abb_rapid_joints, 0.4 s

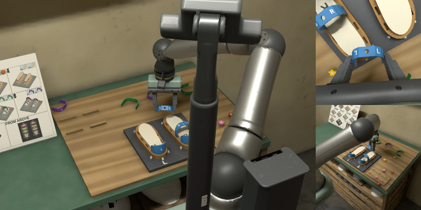R joints 54 56 71 103 124 -69 -117, 535 -63 97, -6 2 -100, 46 89 -1, 55. Torso joints 543. Base. Camera -688 532 1141, 72 -33 -61, -43 -91 -1
MoveAbsJ [54.4,56.4,70.9,103.3,124.1,-69.1,-117.2], vmax, fine, tool0;
g_MoveTo 54.7;
Set_torso [542.7];
Set_base [0.0,0.0,0.0];

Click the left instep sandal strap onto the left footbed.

MoveAbsJ [44.4,65.2,71.7,95.1,139.5,-94.8,-133.6], vmax, fine, tool0;
g_MoveTo 44.6;
